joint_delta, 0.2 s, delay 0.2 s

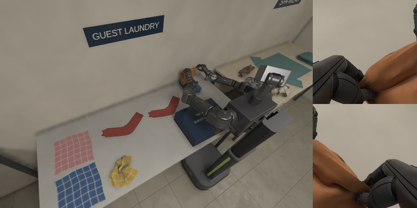R joints 50 39 -59 77 -79 -22 139, 730 -190 224, 88 26 -41, 40 10 91, 0, tips 14 33 104, 18 46 107, 3 44 107, -10 38 103, -23 40 92. L joints 79 9 -108 64 -41 -53 133, 732 -51 226, 87 -28 -40, -39 11 -91, 0, tips 14 -32 104, 19 -45 106, 2 -45 107, -10 -39 103, -23 -40 92. Torso joints 731. Base. Camera -134 838 1116, 54 -34 -77, -49 -87 5

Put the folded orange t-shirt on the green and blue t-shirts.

R503503497503509499494500t506542469i496470483m501483490l500501500 L505502498505505498498499t507457469i494531482m503516490r500500500l500500500 T483 B500500500
